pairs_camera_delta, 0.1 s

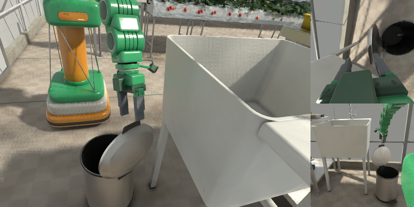R -73 31 586, 5 96 26, -69 -16 71, 68. Camera 1028, 11 -82 -56

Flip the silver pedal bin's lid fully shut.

position x=-1 y=+5 z=+3
